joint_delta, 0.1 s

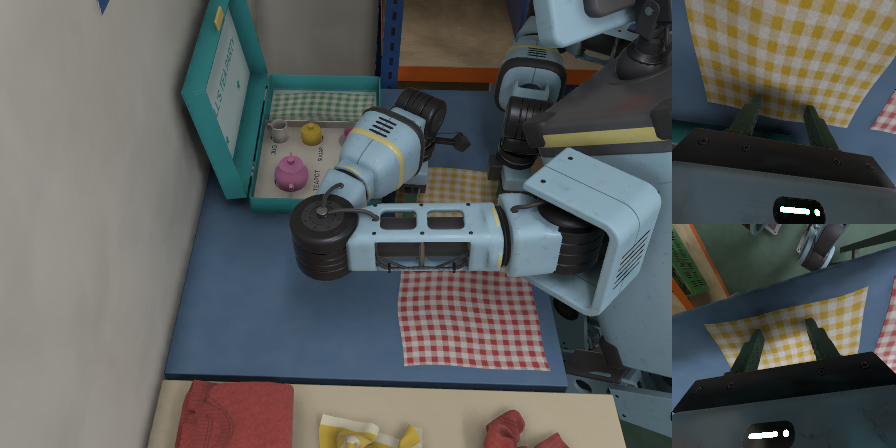R joints 123 -4 -91 119 -93 90 81, 276 75 16, -1 1 -100, -67 74 1, 59. L joints 119 50 -86 129 86 -93 -59, 411 193 16, 0 1 -100, -67 74 1, 59. Torso joints 256. Base. Camera -137 907 948, 48 -46 -75, -69 -72 0

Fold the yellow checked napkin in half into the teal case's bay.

R496501494500494497499500 L494500497499492504499500 B500500500
